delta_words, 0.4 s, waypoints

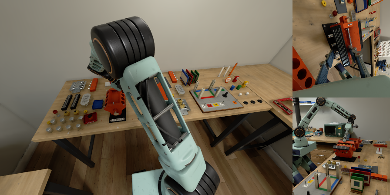R -28 457 487, 70 71 10, 70 -71 11, 56. Base. Camera 1393, 0 71 70, 100 0 0

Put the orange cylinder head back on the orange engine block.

R right 6 down 5 away 1 tipaway 0 close 8 B500500500
